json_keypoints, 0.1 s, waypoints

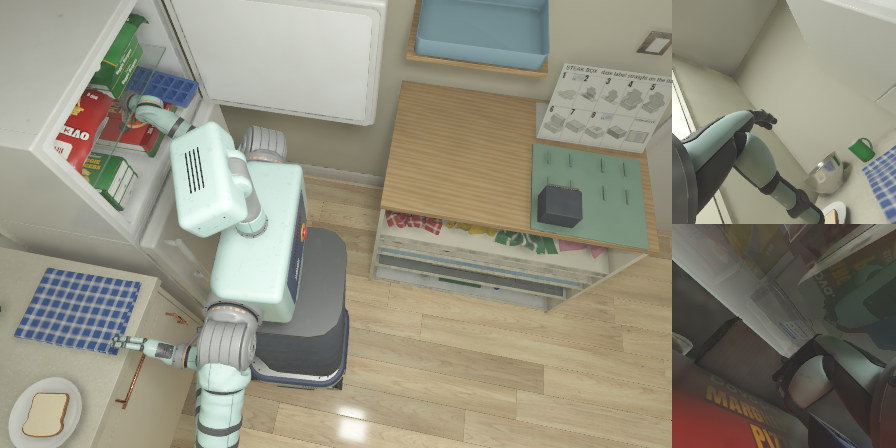R 610 -484 1231, 80 -21 -56, 49 -29 82, 0, tips 18 37 68, 15 40 104, 5 37 62. L 316 229 1114, 88 1 -47, -47 0 -88, 81, tips 13 26 94, 17 -104 94, 4 -104 95. Base. Camera -232 381 2250, 5 -44 -90, -100 -10 -1
{"right": {"points": [513.3, -458.4, 1297.9, 604.7, -481.1, 1222.8, 614.6, -486.9, 1239.2], "thumb": [17.6, 37.0, 67.7], "index": [14.6, 40.4, 104.3], "middle": [5.1, 37.0, 62.2]}, "left": {"points": [210.5, 228.3, 1170.9, 292.6, 228.9, 1069.9, 340.1, 229.1, 1158.6], "thumb": [12.9, 25.7, 94.4], "index": [17.4, -103.7, 94.4], "middle": [3.8, -104.4, 95.4]}, "base": [0.0, 0.0, 0.000]}

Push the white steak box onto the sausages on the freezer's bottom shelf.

{"right": {"points": [537.4, -475.9, 1298.1, 626.8, -503.8, 1222.3, 637.2, -510.0, 1239.8], "thumb": [17.2, 36.1, 67.6], "index": [14.7, 39.9, 104.9], "middle": [5.1, 36.4, 62.6]}, "left": {"points": [210.5, 229.2, 1171.4, 292.8, 229.5, 1070.7, 340.0, 229.2, 1159.5], "thumb": [12.9, 26.2, 94.4]}}
